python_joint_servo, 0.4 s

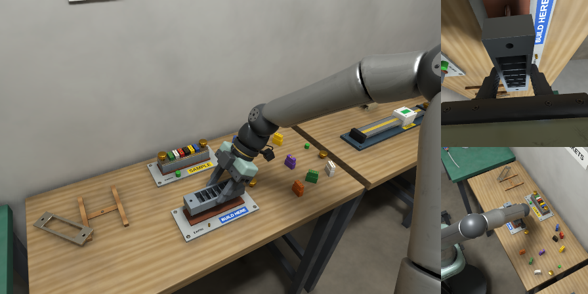R joints 47 40 50 111 6 44 -98, 515 52 73, 0 56 -83, -100 0 0, 47. Torso joints 495. Camera 83 303 632, 66 -40 -64, -49 -87 3
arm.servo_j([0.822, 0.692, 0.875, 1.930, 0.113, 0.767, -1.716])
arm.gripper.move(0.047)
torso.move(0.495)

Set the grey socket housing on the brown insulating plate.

arm.servo_j([0.810, 0.719, 0.860, 1.934, 0.101, 0.740, -1.722])
arm.gripper.move(0.036)
